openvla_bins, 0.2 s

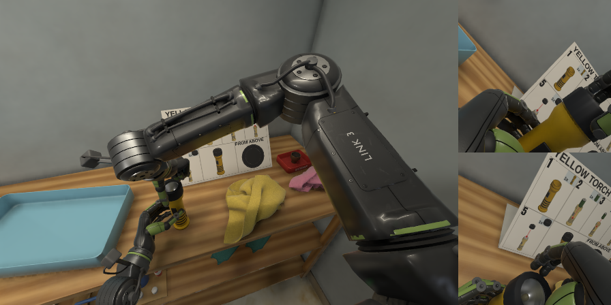R -156 96 488, 0 79 61, 6 -61 79, 76, tips 15 1 125, 24 92 125, 6 92 125, -10 40 61, -22 40 55. L -161 162 537, 73 -42 54, 68 45 -58, 34, tips 15 -22 124, 21 -70 125, 3 -71 125, -13 -71 122, -27 -67 109. Base. Head -22 38. Camera 553, 0 -79 -62

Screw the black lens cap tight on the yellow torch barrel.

128 128 128 127 67 81 178 128 135 128 128 124 128 128 124 128 128 129 131 129 127 129 128 128 128 128 128 128 51 128 128 128 128 128 128 128 128 128 128 128 128 128 128 128 128 128 128 128 128
